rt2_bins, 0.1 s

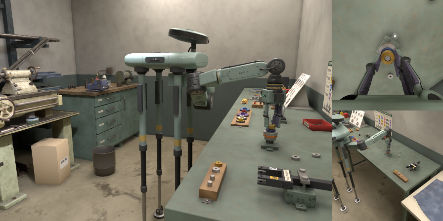R 613 -368 971, 0 -1 -100, 85 53 0, 34. Base. Camera 560 -1507 1241, -36 91 -20, 93 36 0

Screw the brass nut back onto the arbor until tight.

0 128 128 128 128 129 84 202 128 128 128
